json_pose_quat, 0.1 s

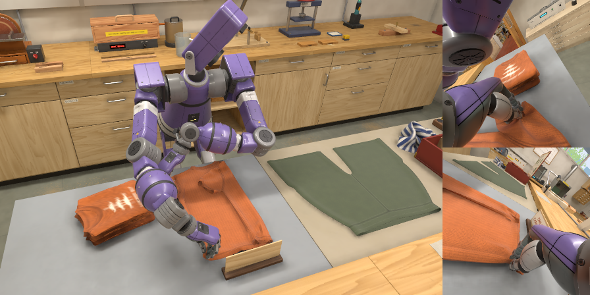R 670 -128 830, 0 1 -100, 27 96 1, 0, tips 15 37 126, 21 51 126, 7 50 125, -12 47 122. L 341 -192 860, 1 -3 -100, -43 90 -3, 0, tips 16 -44 125, 23 -54 127, 7 -48 124, -13 -46 122. Base. Camera 1309 -327 1721, -76 28 -58, 33 94 2
{"right": {"position": [0.670, -0.128, 0.830], "rotation": [0.002, -0.135, -0.991, -0.006], "gripper": 0.000, "thumb": [0.015, 0.037, 0.126], "index": [0.021, 0.051, 0.126], "middle": [0.007, 0.050, 0.125], "ring": [-0.012, 0.047, 0.122]}, "left": {"position": [0.341, -0.192, 0.860], "rotation": [0.000, -0.218, 0.976, -0.015], "gripper": 0.000, "thumb": [0.016, -0.044, 0.125], "index": [0.023, -0.054, 0.127], "middle": [0.007, -0.048, 0.124], "ring": [-0.013, -0.046, 0.122]}, "base": [0.000, 0.000, 0.000]}

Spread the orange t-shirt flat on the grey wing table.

{"right": {"position": [0.670, -0.121, 0.837], "rotation": [0.000, -0.131, -0.991, -0.002], "thumb": [0.021, 0.085, 0.097], "index": [0.018, 0.024, 0.111], "middle": [0.005, 0.038, 0.118], "ring": [-0.012, 0.048, 0.122]}, "left": {"position": [0.341, -0.175, 0.875], "rotation": [-0.004, -0.179, 0.983, -0.030], "thumb": [0.022, -0.087, 0.097], "index": [0.018, -0.023, 0.111], "middle": [0.005, -0.038, 0.118], "ring": [-0.013, -0.047, 0.122]}}
